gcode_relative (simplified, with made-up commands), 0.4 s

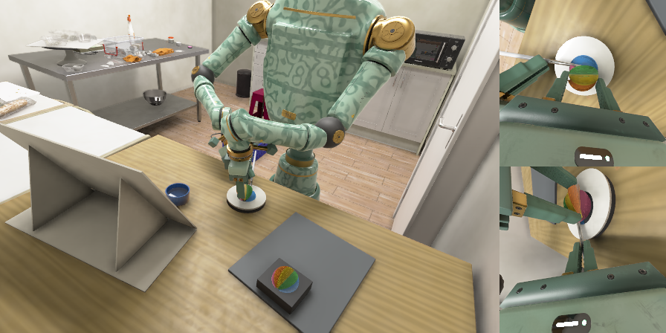R 380 32 42, 13 76 -64, 37 -64 -68, 6. L 453 71 51, -16 1 -99, 83 53 -13, 52. Base. Camera 967 501 554, -66 -53 -54, -66 75 7

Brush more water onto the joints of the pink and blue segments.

T1 G91 G1 X-7.2 Y-2.9 Z-4.0 A0.0 B0.0 C0.0 S0.0
T2 G91 G1 X0.0 Y0.0 Z0.0 A0.0 B0.0 C0.0 S50.8
